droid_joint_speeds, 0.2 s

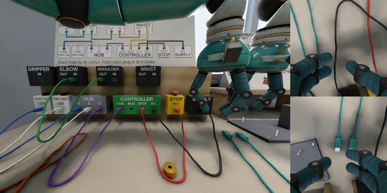R joints 102 92 -68 124 96 -83 -23, 448 -287 106, 11 0 -99, 18 98 2, 21, tips 0 -20 146, 12 19 147, -12 19 146. L joints 123 15 -73 84 90 -89 -24, 420 -172 106, 9 -7 -99, 48 88 -2, 20, tips 0 19 145, 12 -18 147, -12 -18 146. Torso joints 389. Base. Head 0 9. Camera 189 0 171, 99 0 -16, 0 -100 0

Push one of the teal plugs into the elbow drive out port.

[-0.12, -0.02, -0.04, 0.03, -0.12, 0.11, 0.03, 0.83, 0.000, 0.000, 0.000, 0.000, 0.000, 0.000, 0.000, 0.000, 0.000, 0.00, 0.00, 0.00, 0.00, 0.00, 0.00, 0.00, 0.84, 0.000, 0.000, 0.000, 0.000, 0.000, 0.000, 0.000, 0.000, 0.000, 0.000, 0.000, 0.000, 0.00, 0.00, 0.00]
